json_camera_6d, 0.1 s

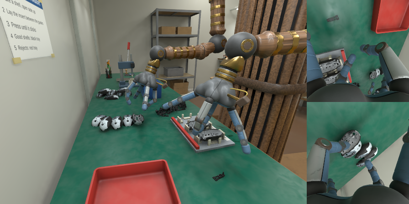R -83 13 801, -37 92 10, -89 -32 -31, 68, tips 0 -43 178, 146 0 158, 0 44 179, -145 0 159. L 153 93 511, -36 90 24, -52 2 -85, 23, tips 0 22 179, 146 0 157, 0 -21 179, -144 0 159. Camera 401, -1 -94 -35
{"right": {"position": [-0.083, 0.013, 0.801], "rotation": [0.254, 0.204, -0.945, -0.894, -0.322, -0.310], "gripper": 0.068, "thumb": [0.000, -0.043, 0.178], "index": [0.146, 0.000, 0.158], "middle": [0.000, 0.044, 0.179], "ring": [-0.145, 0.000, 0.159]}, "left": {"position": [0.153, 0.093, 0.511], "rotation": [0.774, 0.434, -0.461, -0.521, 0.023, -0.853], "gripper": 0.023, "thumb": [0.000, 0.022, 0.179], "index": [0.146, 0.000, 0.157], "middle": [0.000, -0.021, 0.179], "ring": [-0.144, 0.000, 0.159]}}

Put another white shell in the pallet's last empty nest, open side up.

{"right": {"position": [-0.082, 0.029, 0.808], "rotation": [0.243, 0.211, -0.947, -0.898, -0.321, -0.302], "gripper": 0.068, "thumb": [0.000, -0.044, 0.178], "index": [0.146, 0.000, 0.157], "middle": [0.000, 0.044, 0.179], "ring": [-0.147, 0.000, 0.157]}, "left": {"position": [0.171, 0.114, 0.498], "rotation": [0.698, 0.408, -0.588, -0.646, 0.007, -0.763], "gripper": 0.023, "thumb": [0.000, 0.022, 0.179], "index": [0.146, 0.000, 0.157], "middle": [0.000, -0.022, 0.179], "ring": [-0.146, 0.000, 0.157]}}
